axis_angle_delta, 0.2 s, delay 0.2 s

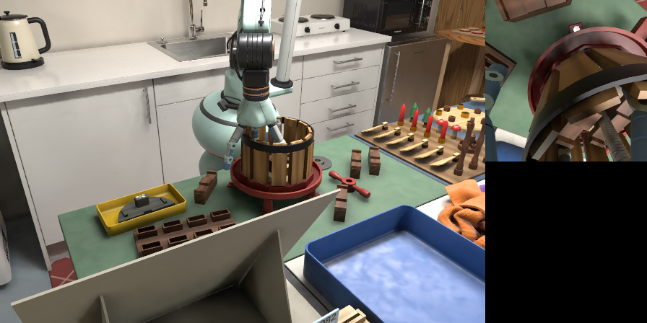R 408 -266 120, 0 3 -100, 4 100 3, 129, tips 0 -82 147, 60 32 151, -59 32 151. Base. Camera 1138 -778 576, -74 48 -47, 54 84 -1

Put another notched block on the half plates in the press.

position: 0.0 0.3 -1.1; rotation: -0.70 -0.72 0.01 0.2; gripper: 11.4; thumb: 0.0 0.0 0.0; index: -1.0 -0.2 0.2; middle: 1.0 -0.1 0.2
base: 0.0 0.0 0.0
